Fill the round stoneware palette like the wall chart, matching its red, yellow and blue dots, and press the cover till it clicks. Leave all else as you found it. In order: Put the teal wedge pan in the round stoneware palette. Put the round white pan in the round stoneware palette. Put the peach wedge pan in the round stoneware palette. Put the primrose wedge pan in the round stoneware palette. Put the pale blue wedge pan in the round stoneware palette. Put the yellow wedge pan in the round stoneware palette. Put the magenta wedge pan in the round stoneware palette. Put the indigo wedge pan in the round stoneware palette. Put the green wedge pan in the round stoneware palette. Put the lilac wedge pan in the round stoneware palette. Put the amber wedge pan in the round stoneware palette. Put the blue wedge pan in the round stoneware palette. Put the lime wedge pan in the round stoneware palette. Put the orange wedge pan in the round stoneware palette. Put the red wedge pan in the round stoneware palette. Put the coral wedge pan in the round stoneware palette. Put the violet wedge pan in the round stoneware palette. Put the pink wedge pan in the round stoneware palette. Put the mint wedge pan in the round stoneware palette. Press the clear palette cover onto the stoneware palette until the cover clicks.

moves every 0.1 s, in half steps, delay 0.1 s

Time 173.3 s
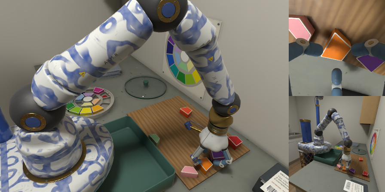C534 R560643355499600500591501542047t500468632i527516633m473515632e508518346

hold
hold
R499512502
R499524504
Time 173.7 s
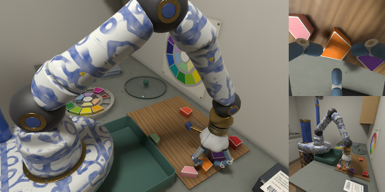C534 R560643355500600500591500542047t500468632i527516633m473515632e508518346

R501524502
R502516499t500502500i498499499m502499500
R500510500t500504500i496498499m504498500
hold
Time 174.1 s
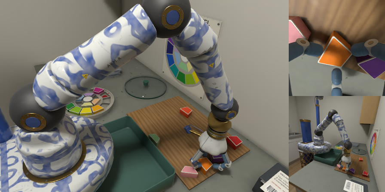C534 R560648355500600500591500542045t500469632i527516633m474515632e510521347

Ri496497500m504498500
Ri500499500m501500500
Rt500503499i497498499m503498499
Rt500505498i496498497m504498497
hold
Ri495498498m505497498
R500496500i494497498m505497498
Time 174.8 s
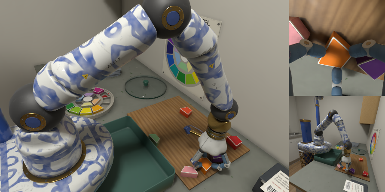C534 R560648355500600500591500542039t500473632i525514632m476514632e510521347

R500490500i494497497m506496497
R500478500t500505498i493496496m507496496
R500468500
R499462498
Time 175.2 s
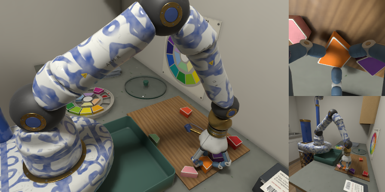C534 R560645355500600500591500542039t500473632i524514632m476514632e509520347

R500462500
R498476501
hold
hold
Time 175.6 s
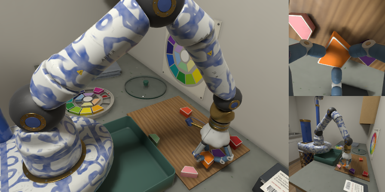C534 R560639355500600500591500542039t500473632i524514632m476514632e506516346

hold
R486492510500492500500
R470482524500480500500
R442472549499462498500
R416470569500448500500
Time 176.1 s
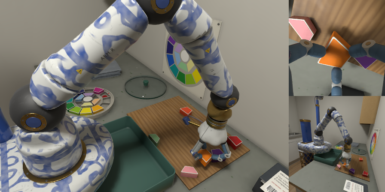C534 R557637358500600500588500548039t500473632i524514632m476514632e504513347

R401472580500440500500
R401476580500438500500i492497496m508496496
R401478580500436500500
R401480580501436502500
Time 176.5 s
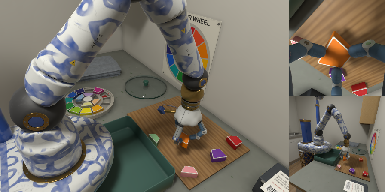C534 R538632373502600500561499579039t500473632i524514632m476514632e493504352

R400480583501436502500
R400480583498438501500
R400482583498438501500
R400486583500436500500
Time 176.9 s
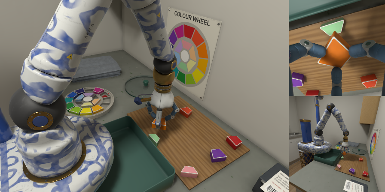C534 R517628391502600500519500598039t500473632i524514632m476514632e483499357

R402492582500436500500
R402498582498438501500m509498496
R400506583499438502500
R400512583501438502500
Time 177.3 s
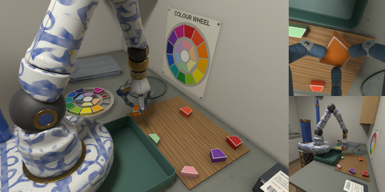C534 R496626409502600500473501596039t500474632i524514632m476513632e476498364

R401522580500438500500
R403532580500438500500
R407540578500440500500
R410542575500442500500
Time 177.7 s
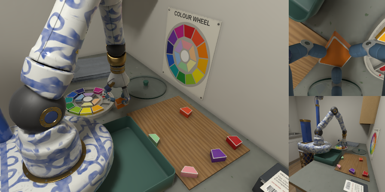C534 R476631426502600499433502574039t500474632i525514632m476514632e473504377

R420540566500450500500
R433534554501458502500
R453524537501470502500
R473516521502482499500
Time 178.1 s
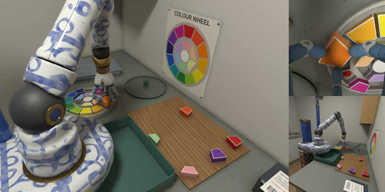C534 R460638439503600499412503548039t500474632i525514632m476514632e469513391

R488508510
hold
Ri490497496m510498496
hold
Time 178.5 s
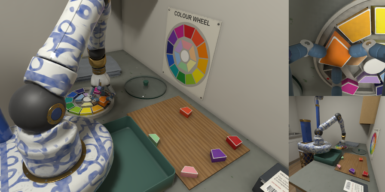C534 R455641444503600500407503537039t500474632i525514632m476514632e468516394

hold
Ri491497496
R500502500
R502508499498500501500
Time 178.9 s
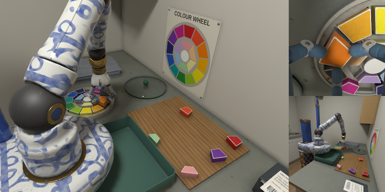C534 R455641444503600500407502537039t500475632i525515633m476514632e468516394

R502512499t500503499i490497496
R502514499
R499514498
R500512500
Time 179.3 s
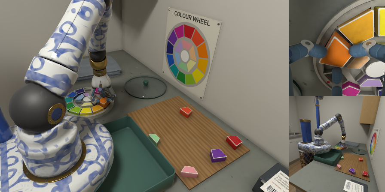C534 R455644444502600499407503537039t500475632i525515633m476514633e468518395

R500508500
R500506500
R499504498i490497495
R500502500
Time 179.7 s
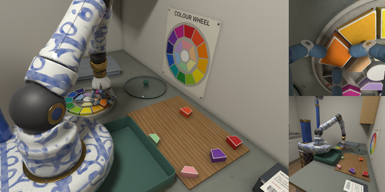C534 R455646444503600499407503537039t500475632i525515633m476514633e468519396

hold
hold
R500504500t500502499i490498496
R500506500
R500506500
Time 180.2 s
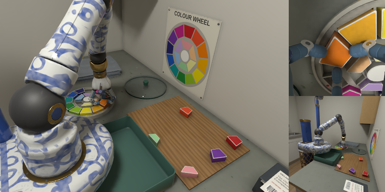C534 R455646444502600499407503537039t500475632i525515633m476514633e468519397

Ri492498497m508498497
R500498500t500501500i497499499m503499499
R500494500t500499500i501500500m499500500
R499484498t500498500i501501500m499501500
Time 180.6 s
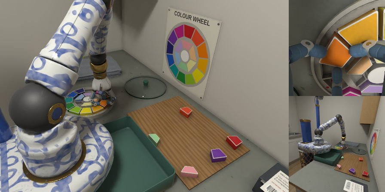C534 R455647444502600499407503537039t500475632i525515633m476514633e468520397

R501476498t500497500i502501500m498501500
R517472493500502500500t500495500i503501500m497502500
R535474485i502500500
R571476472500506500500
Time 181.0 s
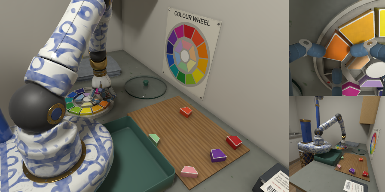C534 R457643443503600500407503538043t500472632i526516633m474515633e469517394

R602478459500508500500
R619486451501508502500
R624494448500508500500
R625498450500508500500
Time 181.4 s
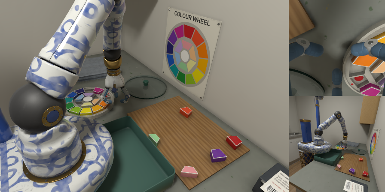C534 R475639435502600500409502542047t500469632i527516633m473516633e478513385

R623498450500508500500
R623500450500510500500
R625500450500510500500
R622500448500508500500
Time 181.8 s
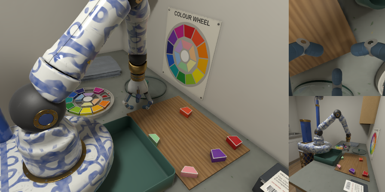C534 R501639424501600500412501548047t500469632i527516633m473516633e491513374

R620498449500508500500
R623498450499508498500
R625500450499510498500
R623500450500510500500
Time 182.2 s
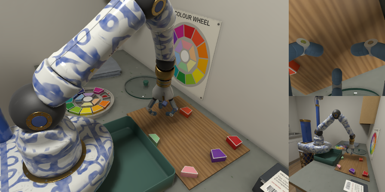C534 R527638413501600500415501553047t500469632i527516633m473516633e502517363

R623500450500508500500
R621500451499508498500
R623500450499510498500
R625500450502510499500
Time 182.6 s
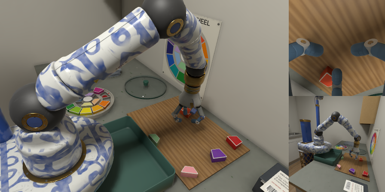C534 R553638402500600500419500558047t500469632i527516633m473516633e511525355

R625500450502508499500
R623500450499508498500
R617502452499508498500
R604512458499508498500
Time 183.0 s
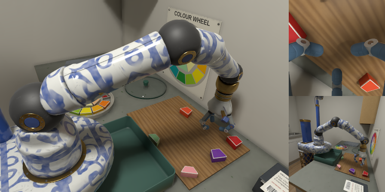C534 R579638391500600500422500563047t500469632i527516633m473516633e520539350

R586524466501506498500
R556524479499504498500
R534518490
R516510497
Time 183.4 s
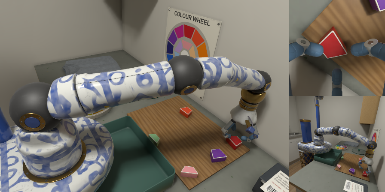C534 R597642383499600501425499567047t500469632i527516633m473516633e525559352

hold
hold
hold
hold
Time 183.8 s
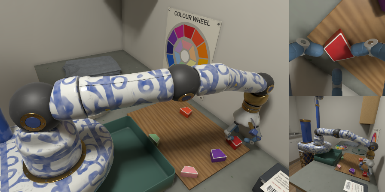C534 R599643382500600500426500567047t500469632i527516633m473516633e525564354

R499512502
R499524504
R499526504
R501516502t500501500i498499500m502498500
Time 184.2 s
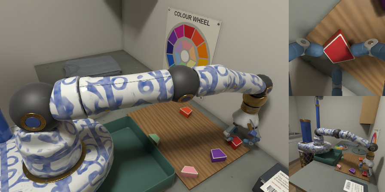C534 R599646383500600500425500567047t500469632i527516633m473516633e525566354

R500508500t500503500i496498500m504497500
R500504500i495497500m504497500
Ri495497500m505498500
Ri500500499m502499500
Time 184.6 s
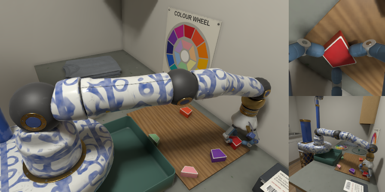C534 R599648383500600500425500567041t500471632i525514633m475514633e525568355

Rt500503499i497498498m503499498
Rt500505498i495497497m505497497
hold
Rt500505498
R500496500
R500490500
R499478498
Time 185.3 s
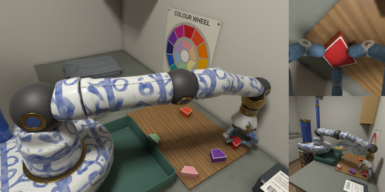C534 R599648383500600500425500567039t500472633i524514632m476514633e525568355

R499468498
R500462500
R500462500
R500474500t500506497i494497497m506495496
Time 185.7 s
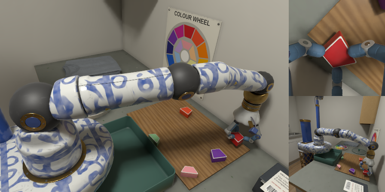C534 R599641383500600500426500567039t500472633i524514632m476514633e525563354

Ri493496497m507494496
Rt500507497
hold
R496498501500502500500
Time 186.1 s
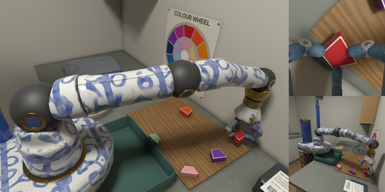C534 R599639383500600500426500567039t500472633i523514633m476514633e524561354

R484492509500508500500
R466484519502518499500
R432478537502536499500
R401480553500554500500
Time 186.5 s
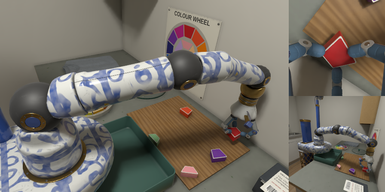C534 R594637386501600501432500574039t500472633i523514633m476514633e524554352

R385488562500562500500
R381498563501564502500
R381500563502562501500
R384500564502562501500
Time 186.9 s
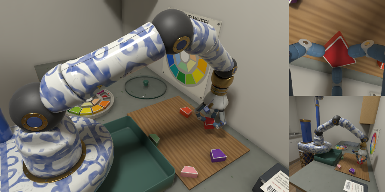C534 R571636399502600501471500596039t500472633i523514633m476514633e515533356

R384500564501562502500
R384502564501564504500
R384502564501564502500
R383500563501562502500
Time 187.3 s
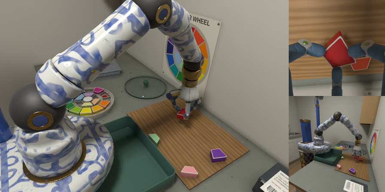C534 R547636413502600501516499599039t500472633i523514633m476514633e504521366

R383500563501562502500
R383500563502564501500
R386500564502564501500m507493496
R386500564501562502500
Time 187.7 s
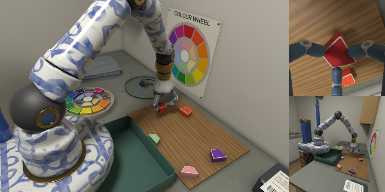C534 R522636427502600502558497581039t500472633i523514633m476514633e490515378

R386502564501562502500
R383502563502562501500
R385500562502562501500e427502541
R385500562502562501500e424506540
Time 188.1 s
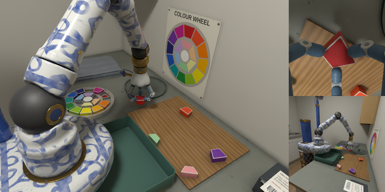C534 R501637439502600502585497553039t500472633i523514633m476514633e473514389

R384502564501564502500e420512539
R384500564502564501500
R385500562502562501500
R387502561502562501500
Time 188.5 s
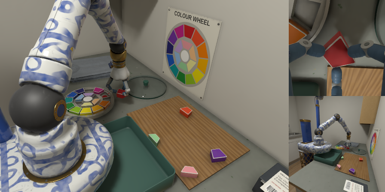C534 R474637455502600502600498503039t500472633i523514633m476514633e456516397

R402512555502554501500t500507496i495496497m507493495
R421520543502544499500
R446520529502530499500
R468514518502518501500
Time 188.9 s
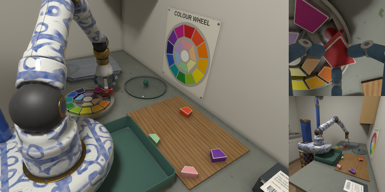C534 R454640465503600502595498468039t500472633i523513633m476514633e441522404

R486506508t500506497i496498499m506494496
R498502501500502500500i498499499m505494496
hold
hold
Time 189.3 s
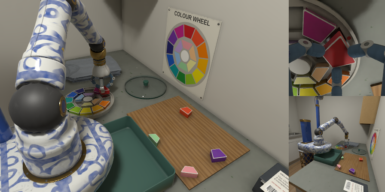C534 R452641467503600502593498462039t500472633i523513633m476514633e438525405

R500506500504498499500
R500512500505498496500
R500514500
R499514498
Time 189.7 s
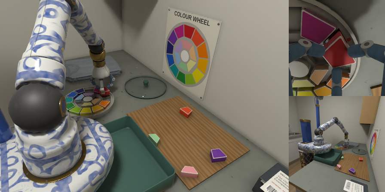C534 R452643467504600504593498463039t500472633i523514633m476514633e437525405

R500512500t500507496i497498498m506493496
R500510500i496497498m507493496
R500508500t500508496m507493495
R499506498t500507496
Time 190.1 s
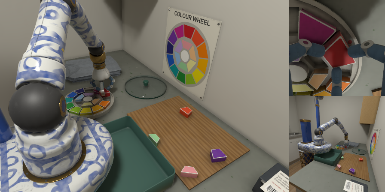C534 R452646467504600504593497463039t500472633i523514633m476514633e437527406

R499504498
Rm507493496
hold
hold
R500500500
